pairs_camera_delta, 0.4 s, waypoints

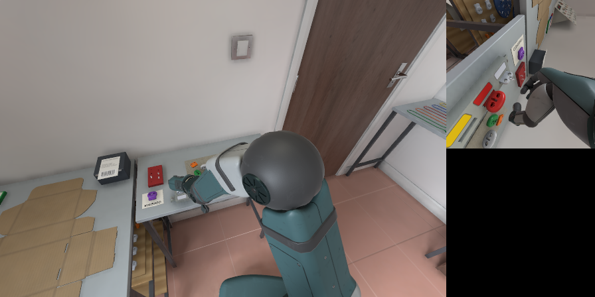R -159 125 764, 7 -11 99, -100 4 7, 14, tips 17 26 107, 17 67 108, 7 43 72. Base. Head 7 44. Camera 683, 0 -72 -69

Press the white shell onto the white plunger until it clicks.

position x=+41 y=-37 z=+44 rotation rx=-29.5 ry=+14.5 rz=+30.5 grip=+1 thumb thumb_x=+0 thumb_y=+1 thumb_z=-1 index index_x=+0 index_y=+0 index_z=+0 middle middle_x=+0 middle_y=+1 middle_z=+2 | base forward=+0 left=+0 turn_left=+0.0
